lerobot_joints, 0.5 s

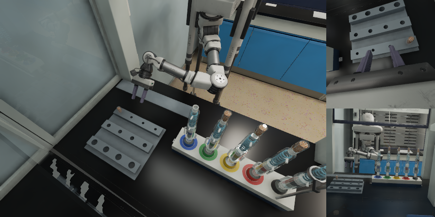R joints -36 77 81 121 141 96 -75, 779 -163 168, 71 1 -71, 1 -100 -1, 46. Torso joints 655. Base. Camera 1169 265 862, -47 -32 -82, -51 86 -4
{"j1.pos": -35.8, "j2.pos": 77.5, "j3.pos": 81.0, "j4.pos": 121.1, "j5.pos": 141.5, "j6.pos": 95.9, "j7.pos": -75.5, "grip.pos": 42, "t1.pos": 655.0, "forward.pos": 0.0, "left.pos": 0.0, "turn_left.pos": 0.0}

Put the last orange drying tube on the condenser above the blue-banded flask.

{"j1.pos": -19.7, "j2.pos": 78.5, "j3.pos": 87.9, "j4.pos": 108.1, "j5.pos": 145.4, "j6.pos": 92.6, "j7.pos": -84.5, "grip.pos": 42, "t1.pos": 654.8, "forward.pos": -0.2, "left.pos": 0.1, "turn_left.pos": 0.0}
